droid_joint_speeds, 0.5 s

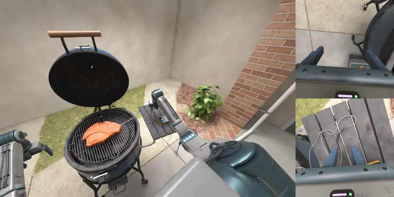R joints 27 29 90 20 -98 25, 649 -481 65, 31 -16 -94, -46 -89 0, 36. L joints 43 9 63 7 -106 -4, 713 335 19, 0 0 -100, 0 -100 0, 110. Torso joints 714. Camera 128 -50 656, 67 -46 -58, -56 -83 0

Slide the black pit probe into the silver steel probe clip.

[0.16, 0.00, -0.31, 0.23, -0.07, -0.06, 0.83, 0.00, 0.00, -0.01, 0.00, 0.00, 0.00, 0.00, 0.000]
